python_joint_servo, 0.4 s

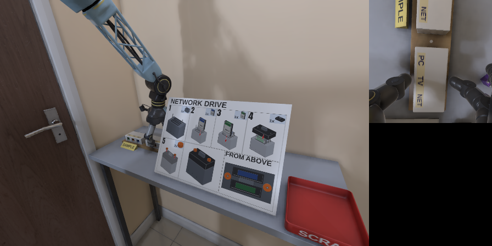R joints -4 59 -11 83 37 39 -22, 853 14 52, 9 21 -97, 98 -16 6, 67, tips 0 -46 175, 30 103 172, 0 44 178, -30 103 172. Torso joints 616. Camera 230 -400 412, 85 37 -37, 37 -93 -8
arm.servo_j([-0.073, 1.036, -0.200, 1.452, 0.643, 0.672, -0.376])
arm.gripper.move(0.067)
arm.move_thumb(0.000, -0.046, 0.175)
arm.move_index(0.030, 0.103, 0.172)
arm.move_middle(0.000, 0.044, 0.178)
arm.move_ring(-0.030, 0.103, 0.172)
torso.move(0.616)

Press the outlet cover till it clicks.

arm.servo_j([-0.115, 0.967, -0.235, 1.532, 0.672, 0.647, -0.288])
arm.gripper.move(0.072)
arm.move_thumb(0.000, -0.049, 0.176)
arm.move_index(0.030, 0.124, 0.158)
arm.move_middle(0.000, 0.046, 0.179)
arm.move_ring(-0.030, 0.124, 0.158)
torso.move(0.615)
